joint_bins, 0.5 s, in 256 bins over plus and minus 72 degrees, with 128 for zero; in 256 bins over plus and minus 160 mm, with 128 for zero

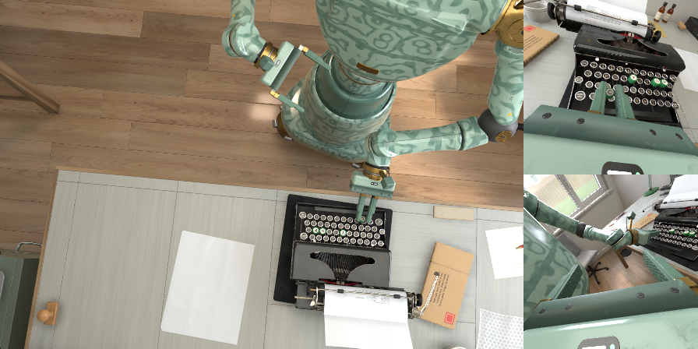R joints -14 30 3 138 -109 84 -66, 276 -112 282, 12 96 -26, 95 -19 -27, 110. L joints 26 26 -65 100 123 87 61, 496 148 91, 86 18 -47, 20 -98 0, 17. Torso joints 375. Base. Camera 709 -72 1384, -16 -7 -98, -38 92 0

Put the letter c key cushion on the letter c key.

128 128 128 128 128 128 128 255 128 125 128 124 127 126 129 32 128 128 128 128
